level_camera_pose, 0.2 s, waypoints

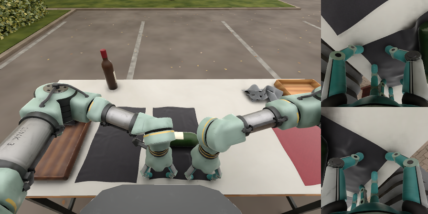R 143 560 224, 0 100 0, 0 0 -100, 59, tips 0 -38 147, 32 19 147, -32 19 147. L -6 560 231, 0 100 0, 0 0 100, 59, tips 0 37 146, 33 -19 146, -32 -19 147. Base. Head 0 45. Camera 1396, 0 71 71, 100 0 0
R536640306500600500500500400059t500500500i500500500m500500500 L499640308500600500500500600059t500500500i500500500m500500500 B500500500 E500500

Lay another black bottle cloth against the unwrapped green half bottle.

R536641306500600500500500400059i501500499m500500499 L498641308500600500500500600059m500500499
